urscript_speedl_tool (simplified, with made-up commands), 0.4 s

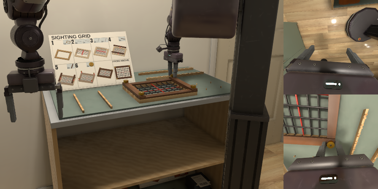R 167 403 1513, 0 100 0, -52 0 85, 32. L -282 302 713, 0 100 0, 98 0 21, 110. Base. Camera 463, 0 32 95, 100 0 0

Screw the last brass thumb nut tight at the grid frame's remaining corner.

right: speedl(in_tool([0.002, 0.000, 0.000, 0.00, 0.00, -1.13]), a=5)
right: rq_move(254)
left: speedl(in_tool([0.000, 0.000, 0.000, 0.00, 0.00, 0.00]), a=5)
left: rq_move(0)
set_base([0.000, 0.000, 0.000])
